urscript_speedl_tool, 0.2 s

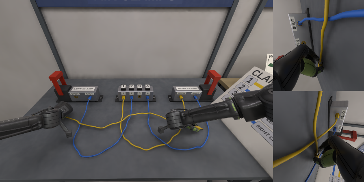R 308 518 372, 75 64 -17, 18 6 98, 5, tips 15 33 125, 15 61 126, 7 44 74, -10 40 66, -22 39 59. L -431 519 458, -71 64 29, -42 -5 -90, 4, tips 16 -33 124, 16 -59 126, 7 -43 73, -10 -40 64, -21 -39 58. Base. Head 0 37. Camera 532, 0 61 79, 100 0 0

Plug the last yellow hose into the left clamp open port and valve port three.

speedl(in_tool([0.000, 0.000, 0.000, 0.00, 0.00, 0.00]), a=5) # right
rq_move(255) # right
set_thumb([0.008, 0.073, -0.033]) # right
set_index([0.011, -0.068, -0.035]) # right
set_middle([0.000, 0.000, -0.008]) # right
set_ring([0.000, 0.000, -0.005]) # right
set_little([0.002, 0.000, -0.005]) # right
speedl(in_tool([0.000, 0.000, 0.000, 0.00, 0.00, 0.00]), a=5) # left
rq_move(255) # left
set_thumb([0.003, -0.037, -0.018]) # left
set_index([0.007, 0.034, -0.017]) # left
set_middle([0.000, -0.001, -0.007]) # left
set_ring([0.000, 0.000, -0.007]) # left
set_little([0.003, -0.003, -0.007]) # left
set_base([0.000, 0.000, 0.00])
set_head([0.00, 0.00])
